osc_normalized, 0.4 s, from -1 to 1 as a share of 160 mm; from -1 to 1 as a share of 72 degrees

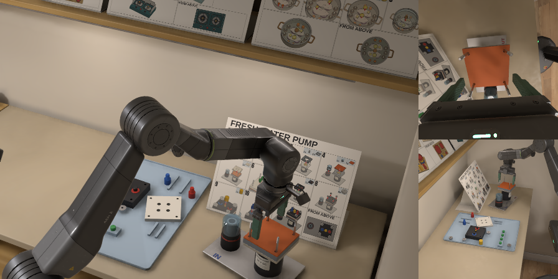R 472 -461 170, 3 5 -100, -90 44 0, 110. Base. Camera -711 -540 1219, 81 17 -56, 23 -97 4

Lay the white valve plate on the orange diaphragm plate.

[0.004, 0.008, 0.131, 0.000, 0.000, 0.000, -1.00, 0.000, 0.000, 0.000]
